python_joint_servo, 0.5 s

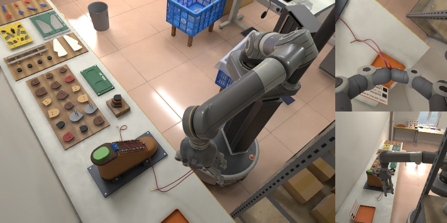R joints -75 49 -55 70 -106 -99 83, 495 482 322, -9 6 -99, -86 49 10, 0, tips 0 -11 158, 30 95 177, 0 7 161, -30 95 176. Torso joints 865. Base. Camera 701 771 1128, -16 -55 -82, -98 21 5
arm.servo_j([-1.313, 0.850, -0.959, 1.230, -1.847, -1.733, 1.447])
arm.gripper.move(0.000)
arm.move_thumb(0.000, -0.011, 0.158)
arm.move_index(0.030, 0.095, 0.177)
arm.move_middle(0.000, 0.007, 0.161)
arm.move_ring(-0.030, 0.095, 0.176)
torso.move(0.865)
base.move(0.000, 0.000, 0.000)

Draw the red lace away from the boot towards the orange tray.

arm.servo_j([-1.333, 1.001, -0.949, 1.316, -1.790, -1.538, 1.287])
arm.move_thumb(0.000, -0.008, 0.156)
arm.move_middle(0.000, -0.001, 0.157)
